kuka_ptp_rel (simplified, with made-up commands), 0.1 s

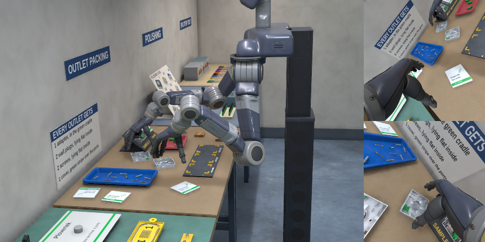R joints 19 45 -62 71 29 -59 16, 594 -36 66, 0 0 -100, 91 42 0, 96, tips 15 -12 123, 23 106 124, 6 106 125, -10 40 66, -21 39 60. L joints 87 23 -43 113 54 -107 -46, 355 360 164, 0 0 -100, -87 50 0, 96, tips 15 12 123, 21 -106 124, 4 -106 125, -13 -107 122, -28 -104 102. Torso joints 631. Base. Camera -10 1887 756, 20 -94 -28, -98 -19 -4

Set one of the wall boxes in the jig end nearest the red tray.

R: PTP_REL {A1 -0.29, A2 -0.86, A3 -0.13, A4 -1.30, A5 -0.55, A6 1.62, A7 -0.24}
